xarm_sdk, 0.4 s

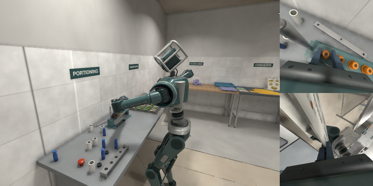R 108 -409 188, -40 61 -68, -87 -1 50, 2. L 555 83 103, 56 10 -82, 17 -99 -1, 33. Base. Camera -145 1074 638, 38 -89 -25, -92 -39 1
right.set_servo_cartesian([108.2, -408.7, 187.5, 143.7, 32.3, -110.8])
right.set_gripper_position(19)
left.set_servo_cartesian([555.3, 83.1, 102.5, -179.5, -34.8, 9.6])
left.set_gripper_position(257)
base.move(0.0, 0.0, 0.0)

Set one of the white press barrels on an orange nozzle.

right.set_servo_cartesian([108.1, -408.7, 187.8, 143.6, 32.2, -110.9])
right.set_gripper_position(2)
left.set_servo_cartesian([549.1, 83.1, 118.1, -179.6, -34.8, 9.6])
